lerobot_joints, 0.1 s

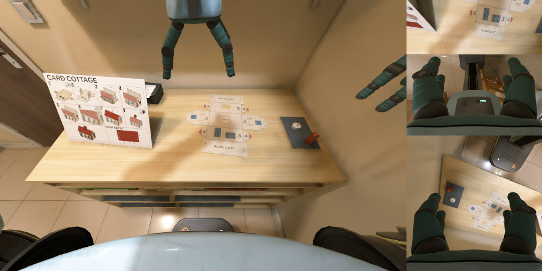R joints 12 129 12 103 -46 103 88, 347 -377 394, 0 -1 -100, -34 94 0, 112, tips 19 -66 131, 19 66 131, -19 66 131, -19 -66 131. L joints 150 8 -120 77 -28 92 -36, 411 8 408, 0 -4 -100, 1 -100 4, 112, tips 19 66 131, 19 -66 131, -19 -66 131, -19 66 131. Torso joints 664. Base. Head 0 54. Camera 125 -1 555, 59 0 -81, 0 -100 0
{"right_j1.pos": 11.9, "right_j2.pos": 128.7, "right_j3.pos": 12.3, "right_j4.pos": 102.9, "right_j5.pos": -46.4, "right_j6.pos": 102.8, "right_j7.pos": 88.4, "right_grip.pos": 100, "right_thumb_x.pos": 18.6, "right_thumb_y.pos": -65.9, "right_thumb_z.pos": 131.2, "right_index_x.pos": 18.6, "right_index_y.pos": 65.7, "right_index_z.pos": 131.2, "right_middle_x.pos": -18.6, "right_middle_y.pos": 65.7, "right_middle_z.pos": 131.2, "right_ring_x.pos": -18.6, "right_ring_y.pos": -65.7, "right_ring_z.pos": 131.2, "left_j1.pos": 150.4, "left_j2.pos": 8.3, "left_j3.pos": -119.9, "left_j4.pos": 76.5, "left_j5.pos": -28.1, "left_j6.pos": 92.1, "left_j7.pos": -36.3, "left_grip.pos": 100, "left_thumb_x.pos": 18.6, "left_thumb_y.pos": 66.1, "left_thumb_z.pos": 131.0, "left_index_x.pos": 18.6, "left_index_y.pos": -66.1, "left_index_z.pos": 131.0, "left_middle_x.pos": -18.6, "left_middle_y.pos": -66.1, "left_middle_z.pos": 131.0, "left_ring_x.pos": -18.6, "left_ring_y.pos": 66.1, "left_ring_z.pos": 131.0, "t1.pos": 664.4, "forward.pos": 0.0, "left.pos": 0.0, "turn_left.pos": 0.0, "pan.pos": 0.0, "tilt.pos": 53.9}

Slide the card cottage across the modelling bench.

{"right_j1.pos": 16.3, "right_j2.pos": 120.1, "right_j3.pos": 8.5, "right_j4.pos": 118.0, "right_j5.pos": -51.6, "right_j6.pos": 97.4, "right_j7.pos": 82.7, "right_grip.pos": 100, "right_thumb_x.pos": 18.6, "right_thumb_y.pos": -65.8, "right_thumb_z.pos": 131.2, "right_index_x.pos": 18.6, "right_index_y.pos": 65.7, "right_index_z.pos": 131.2, "right_middle_x.pos": -18.6, "right_middle_y.pos": 65.7, "right_middle_z.pos": 131.2, "right_ring_x.pos": -18.6, "right_ring_y.pos": -65.7, "right_ring_z.pos": 131.2, "left_j1.pos": 148.9, "left_j2.pos": 20.4, "left_j3.pos": -121.9, "left_j4.pos": 93.6, "left_j5.pos": -34.1, "left_j6.pos": 82.7, "left_j7.pos": -35.5, "left_grip.pos": 100, "left_thumb_x.pos": 18.6, "left_thumb_y.pos": 66.1, "left_thumb_z.pos": 131.0, "left_index_x.pos": 18.6, "left_index_y.pos": -66.1, "left_index_z.pos": 131.0, "left_middle_x.pos": -18.6, "left_middle_y.pos": -66.1, "left_middle_z.pos": 131.0, "left_ring_x.pos": -18.6, "left_ring_y.pos": 66.1, "left_ring_z.pos": 131.0, "t1.pos": 664.3, "forward.pos": 0.0, "left.pos": 0.0, "turn_left.pos": 0.0, "pan.pos": -0.1, "tilt.pos": 53.9}
